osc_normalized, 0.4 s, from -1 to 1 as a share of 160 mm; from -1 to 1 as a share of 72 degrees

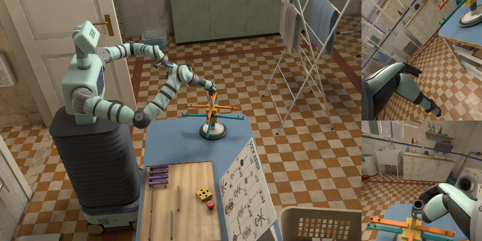R 700 -153 285, 29 48 -83, 86 -50 1, 19, tips 12 23 104, 20 55 105, 5 54 105. L 505 242 150, 0 0 -100, -100 0 0, 81, tips 13 10 103, 18 -89 104, 3 -90 105. Base. Camera 598 -1637 1256, -4 79 -61, 99 -3 -10

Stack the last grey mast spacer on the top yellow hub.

[-0.002, 0.004, -0.134, 0.000, 0.000, 0.000, 0.92, 0.000, 0.000, 0.000, 0.000, 0.000, 0.000, 0.000, 0.000, 0.000, 0.001, 0.002, -0.001, 0.000, 0.000, 0.000, -1.00, 0.000, 0.000, 0.000, 0.000, 0.000, 0.000, 0.000, 0.000, 0.000, 0.000, 0.000, 0.000]
